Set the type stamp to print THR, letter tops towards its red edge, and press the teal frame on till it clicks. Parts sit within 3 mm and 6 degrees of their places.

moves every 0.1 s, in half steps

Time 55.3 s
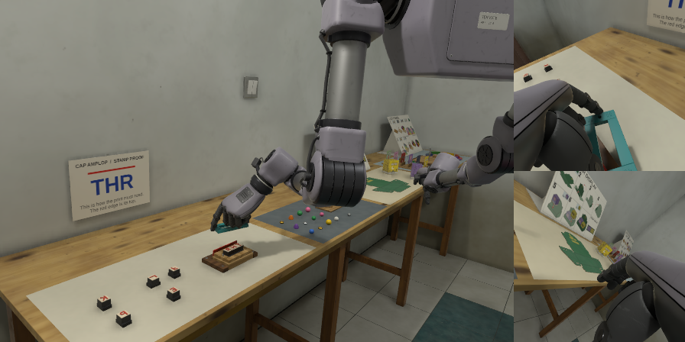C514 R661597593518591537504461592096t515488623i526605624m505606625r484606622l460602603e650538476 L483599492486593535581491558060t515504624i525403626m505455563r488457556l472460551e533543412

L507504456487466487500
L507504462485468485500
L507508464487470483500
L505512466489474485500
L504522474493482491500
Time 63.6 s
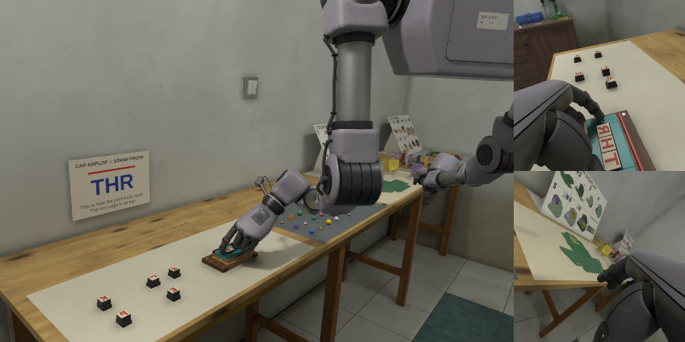C514 R661598593517591537504461592096t515488623i526605624m505606625r484606622l460602603e651538476 L487609479465590526557499582046t516496624i524412625m505457569r489460561l473463555e541543414

L502504498t500496501i500504501m500499498r500499498
L500496500t500497501m500499500r500499500l500499500
L500496500t500496500i500505500m500500502r500500502l500500502
Lt500492500i500508500m500500501r500500501l500500501
Lt499500499i500497500m500500506r500501506l500501505
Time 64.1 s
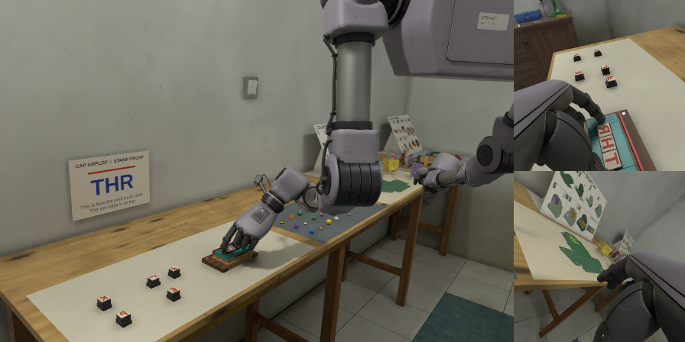C514 R661597593518591537504461592096t515488623i526605624m505606625r484606622l460602603e650539476 L487608479467591526557497582042t515494625i524418626m505456569r489459561l473462555e540543413

Lt499501499
Lm500500505
Lt500504500i501495500
Lt500507500i501493500
Lt500509500i501490500
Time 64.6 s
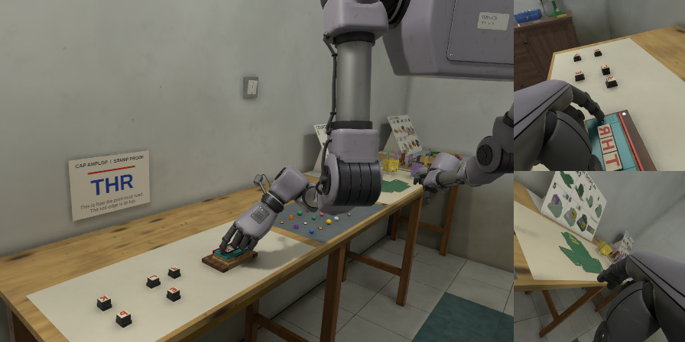C514 R661597593518591537504461592096t515488623i526605624m505606625r484606622l460602603e650538476 L487608479467591526557497582050t515499624i524410626m505456574r489460566l473462560e540543413

Lt500510500i501490500
Lt500509499i501490499
hold
hold
hold
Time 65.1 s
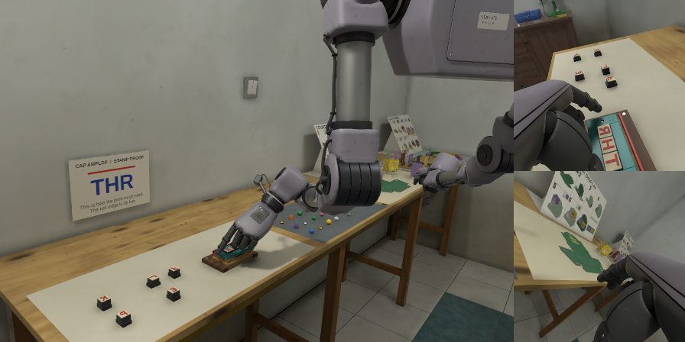C514 R661597593518591537504461592096t515488623i526605624m505606625r484606622l460602603e650538476 L487608479467591526557497582069t515510623i526396625m505456574r489460566l473462560e540543413

hold
L502502500
L502508500
L500514500
L500516500
L500512500
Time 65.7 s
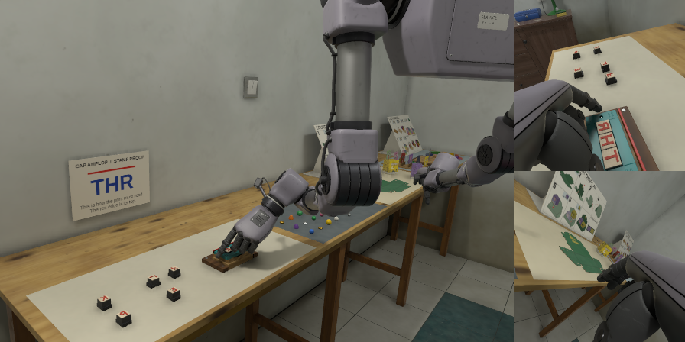C514 R661597593518591537504461592096t515488623i526605624m505606625r484606622l460602603e650538476 L487611479467591526557497582069t515510623i526396625m505456574r489460566l473462560e540543414

L500508500
hold
hold
hold
Lt501493502i500505501
Lt500490501i499507501
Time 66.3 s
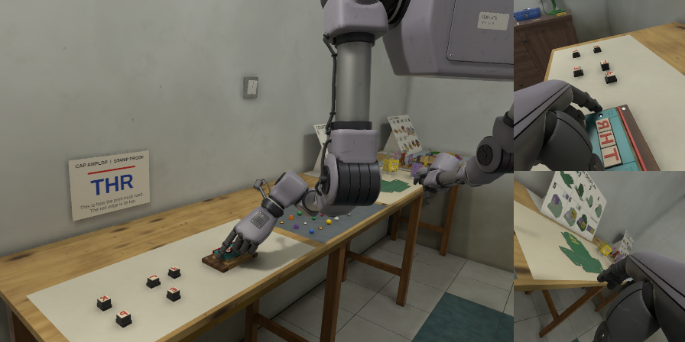C514 R661598593518591537504461592096t515488623i526605624m505606625r484606622l460602603e650538476 L487611479467591526557497582064t515507624i525399626m505456574r489460566l473462560e540543414

Li499507501
Lt500499500i500501500
Lt501494502i500506502m500500499r500500499l500500499
Lt501488502i499512502m500500497r500500497l500500497
L500498500t501484502i499516502
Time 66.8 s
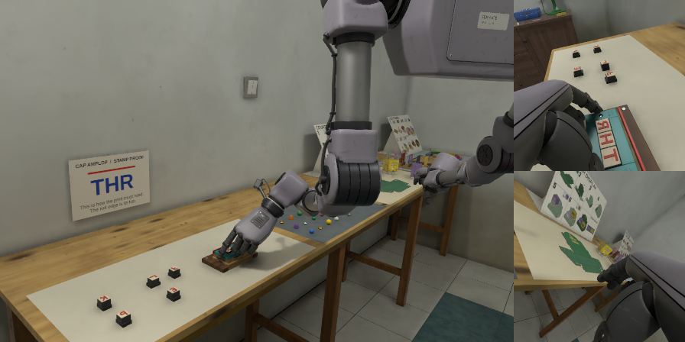C514 R661598593518591537504461592096t515488623i526605624m505606625r484606622l460602603e650538476 L487611479467591526557497582060t514504624i525402626m505456573r489460564l473462558e540543414

L500496500i499515502m500500497r500500497l500500497
L500494500m500500497r500500497l500500498
L500492500t503485502m500500497l500500498
L500492500m500500497r500500497l500500498
hold
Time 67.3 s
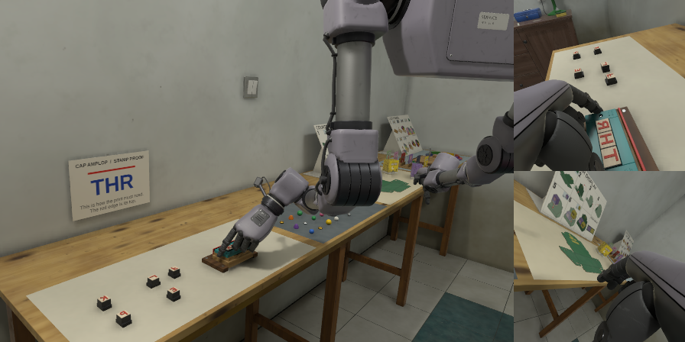C514 R661598593518591537504461592096t515488623i526605624m505606625r484606622l460602603e650538476 L487610479467591526557497582060t515504625i525402626m505456568r489460560l473462554e540543414

L500498500t502485502m500500497r500499497l500499498
hold
Lm500500497r500499498l500499498
hold
L500504500m500499498r500499499l500499499
L500506500
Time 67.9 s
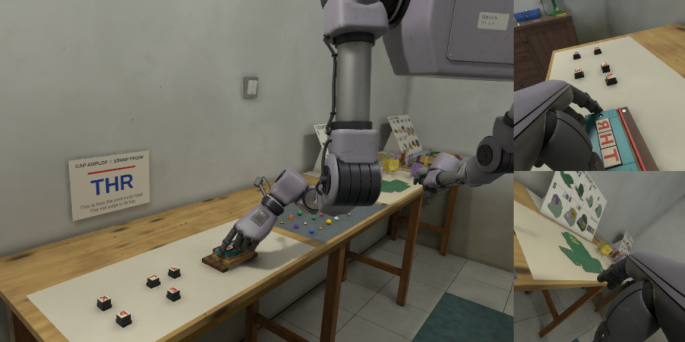C514 R661598593518591537504461592096t515488623i526605624m505606625r484606622l460602603e650538476 L487610479467591526557497582060t515504625i525402626m505456564r488458557l473461552e540543414

L500508500
L500506500
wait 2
L500502500t501489501i499510501r500499499
Lt501497501i500503501r500499500
Lt500501500i500499500r500501500
L500500500r500501501
Lt500501500
Li500499500
Lt500503500i500497500
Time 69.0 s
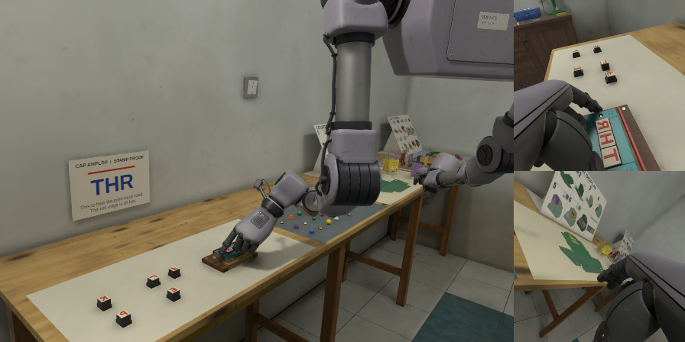C514 R661598593518591537504461592096t515488623i526605624m505606625r484606622l460602603e650538476 L487611479467591526557497582064t515507624i525400626m505455563r488458557l472461551e540543414

Lt500503499i500497499
Lt500503499m500500501r500500501l500500501
Lm500501504r500501503l500501503
hold
hold
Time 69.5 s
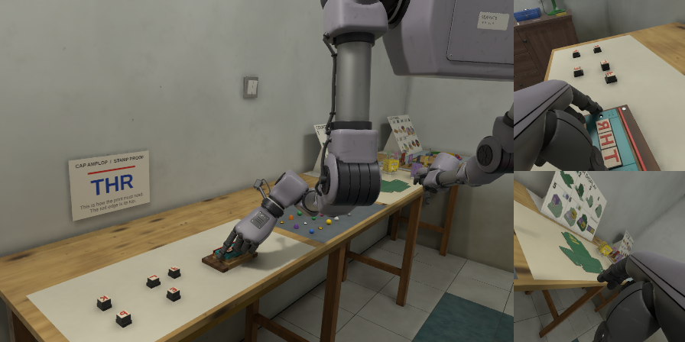C514 R661598593518591537504461592096t515488623i526605624m505606625r484606622l460602603e650538476 L487611479467591526557497582067t514510623i525400626m505456567r488459559l473461554e540543414

Li500496499
hold
Li500496498
Li500499500m500500503r500500503l500501502
Lt501501500m500500505r500501504l500501504
